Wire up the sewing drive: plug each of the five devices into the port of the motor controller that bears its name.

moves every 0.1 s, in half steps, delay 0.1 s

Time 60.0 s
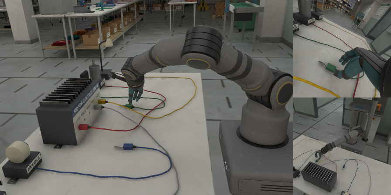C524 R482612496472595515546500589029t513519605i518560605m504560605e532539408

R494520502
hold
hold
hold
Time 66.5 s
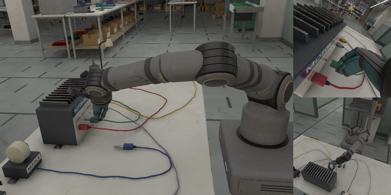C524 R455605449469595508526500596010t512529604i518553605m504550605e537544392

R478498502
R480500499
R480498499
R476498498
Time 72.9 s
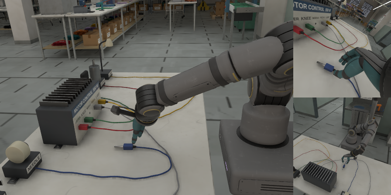C524 R488609423469595506520500598029t513519605i518560605m503560605e569532376

R480534503
R484536503
R490530503
R494520502
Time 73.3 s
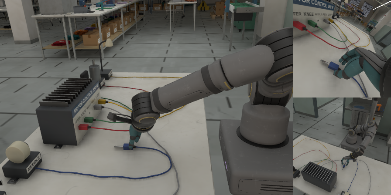C524 R485615423469595506520500598029t513519605i518560605m503560605e564536375

hold
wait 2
Rt500503500i500497500m500498500
Rt500505500i500495500m500495500
Rt500505500i500495500
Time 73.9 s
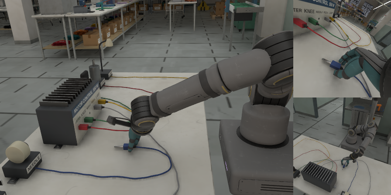C524 R485616423469595506520500598028t513519605i518559605m503560605e564537375

Rt500505500i500494500m500495500
Rt500504500i500494500m500495500
Rt500504500i500494500m500495500
Rt499500500i500499500m500495500
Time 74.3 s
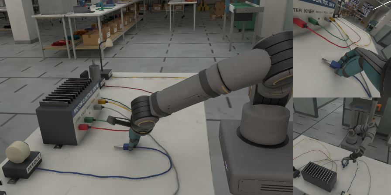C524 R485616423469595506520500598015t513525605i518552606m504553605e564537375

Rm500495500
Rm500495500
Rt500504499i500496499m500500499
Rt501511497i500493498m500499499
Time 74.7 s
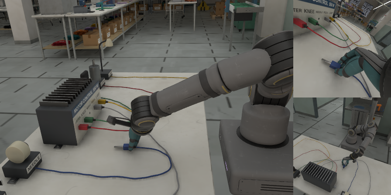C524 R485616423469595506520500598013t512524605i518552606m503548606e564537375

Rt502516495i500490497m500498498
R498498502t502516495i499489496m500496498
R498486504m500495498
R499472510
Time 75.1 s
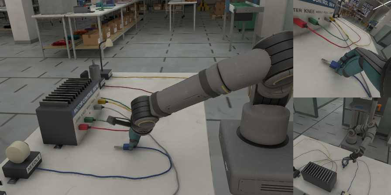C524 R485616423469595506520500598010t513527604i518551606m503549605e564537375

R498450522
R497436540500502500500
R493438571500506500500e492466533
R493452601500508500500e473470542
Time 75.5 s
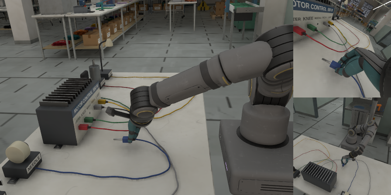C524 R484607428469595506521500598010t513527604i517551605m503548605e565532378

R491472625500508500500
R486488633500508500500
R463500623500508500500
R435508605500508500500
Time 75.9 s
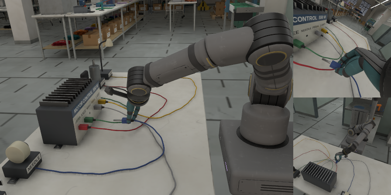C524 R482603448470595508526500597010t513527604i517551605m503548605e555530386

R421510574500508500500
R419510544
R433508521
R451508510
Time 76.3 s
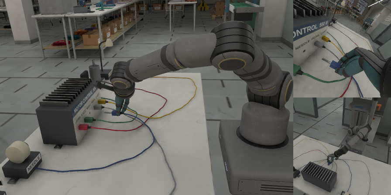C524 R471604460471595509529500596010t513527604i517551605m503548605e544535392

R470504504500500502500
hold
hold
hold
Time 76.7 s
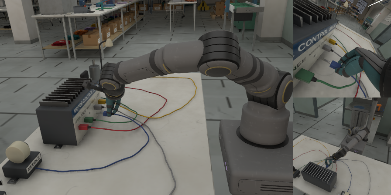C524 R464605461470595509530500595010t513527604i517551605m503548605e539539394

hold
R490498503500496500500
R482496503500492500500
R478496506
R478498506
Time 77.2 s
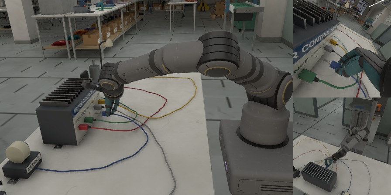C524 R463605461470595509528500596010t513527604i517551605m503548605e539539395

R482500505
R484500503
R488500503
R488498503
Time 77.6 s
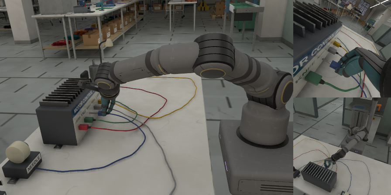C524 R459605461470595508526500596010t513527604i517551605m503548605e536541397

R490500503
R490500505
hold
hold
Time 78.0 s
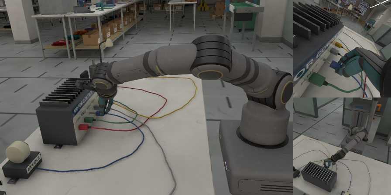C524 R458605461470595508526500596010t513527604i517551605m503548605e535542397

hold
hold
R494498500t501521492i499485494m501495497
R488498503t502522491i499484493m501494497
R482498503t502522491
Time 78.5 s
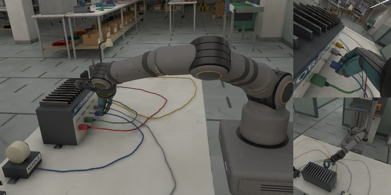C524 R457605462470595508526500596010t512527604i516551605m504548605e535542398

R480498503e489504515
R478498500
R480500499
R480498499
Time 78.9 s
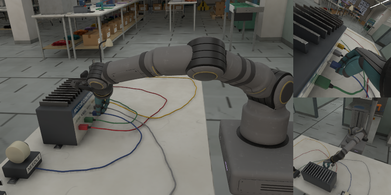C524 R454605462470595508527500596010t512528604i516551605m503548605e533543400

R478498498
R474498498
R474498500
R476498500t503520492i501482493
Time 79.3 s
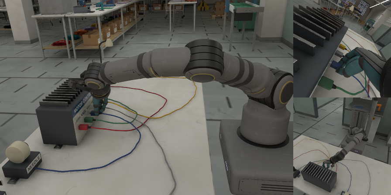C524 R452605462471595508527500596010t512528604i515552605m503549605e532544401

R478498500
R480498499
R482496501t504521491i501483493
R488498501
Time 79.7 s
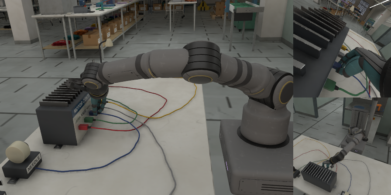C524 R451605462471595508527500596010t511528604i517552606m503549605e531546402

R496500500
R500500502
R502500504
R502500504
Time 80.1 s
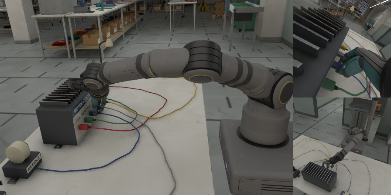C524 R452605462470595508527500596009t512528604i518551605m504549605e531545401

hold
hold
R500498502
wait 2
Rt501512497i499492498m500497499
Rt499500500i500499500m500499500
Rt500499500i500501500m500501500
Rt500499500i500502500m500502500
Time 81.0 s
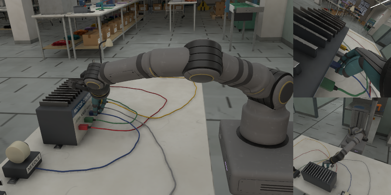C524 R452605462470595508526500596012t512526604i519552606m504549605e532544401

Rt500499500i500502500m500503500
Rt500498500i500503500m500503500
Rt500493499i500507499m500509500
Rt500494500
Ri499504500
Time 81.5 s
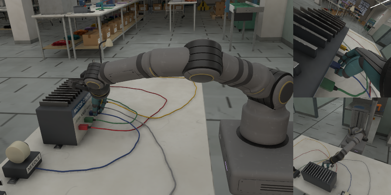C524 R452605462470595508526500596020t512523604i519556606m504554605e532544401

hold
R502496502
R506488500
R516474497
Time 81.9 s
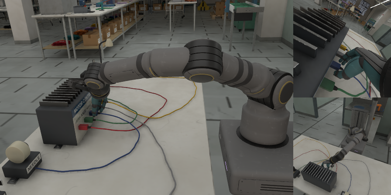C524 R452605462470595508526500596029t512518604i518560605m504559605e532544401

R529460492
R549454482500494500500
R570456471500484500500
R587464460500476500500e596420463
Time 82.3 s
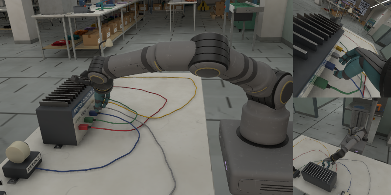C524 R456599461469595508525500597029t512518604i518560605m504559605e536539398

R597472455500472500500
R599476453500470500500
R599480451500470498500
R591484455500472498500
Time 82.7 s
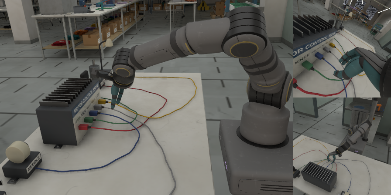C524 R472593453467594503510500599029t512518604i518560605m504559605e554526392

R573488463500478498500
R550492476500484498500
R525496488
R510498497
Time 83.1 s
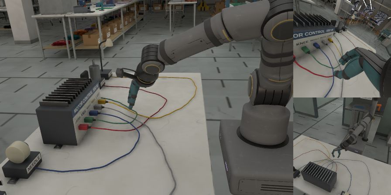C524 R486591446468595498495500600029t512518604i518560605m504559605e572518391

hold
hold
hold
hold
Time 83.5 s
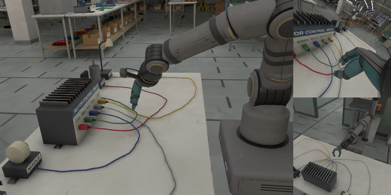C524 R487591446468595498494500600029t512518604i518560605m504559605e573518391

hold
hold
hold
hold
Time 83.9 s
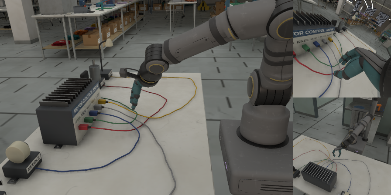C524 R487591446468595498494500600029t512518604i518560605m504559605e573518391

hold
hold
hold
hold
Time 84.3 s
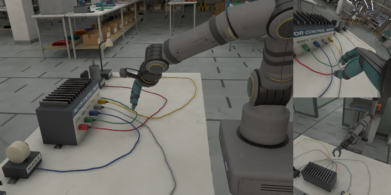C524 R487591446468595498494500600029t512518604i518560605m504559605e573518391

done
